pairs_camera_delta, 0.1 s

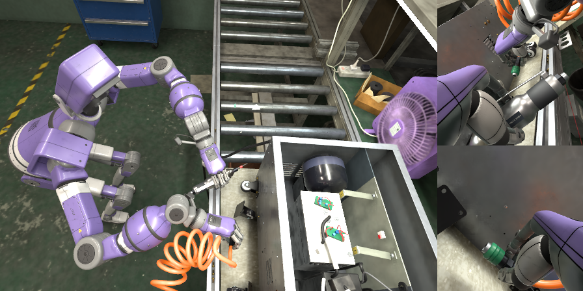R 46 311 819, 36 78 51, 92 -20 -34, 12, tips 16 31 124, 20 58 125, 4 58 125, -12 55 122. L -13 128 910, 14 70 70, -45 -59 67, 34, tips 16 -22 124, 20 -72 125, 4 -72 125, -13 -72 122. Camera 1689, 5 -55 -83

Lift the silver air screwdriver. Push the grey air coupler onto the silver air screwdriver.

R: position x=-9 y=-13 z=+0 rotation rx=+1.3 ry=+2.2 rz=-2.6 grip=-12 thumb thumb_x=+1 thumb_y=+19 thumb_z=-6 index index_x=+0 index_y=-10 index_z=-4 middle middle_x=+0 middle_y=-5 middle_z=-2 ring ring_x=+0 ring_y=-1 ring_z=+0 | L: position x=+3 y=-9 z=-2 rotation rx=-0.4 ry=-4.7 rz=-8.3 grip=-15 thumb thumb_x=+2 thumb_y=-36 thumb_z=-14 index index_x=+0 index_y=+22 index_z=-6 middle middle_x=+0 middle_y=+12 middle_z=-3 ring ring_x=+0 ring_y=+6 ring_z=-1
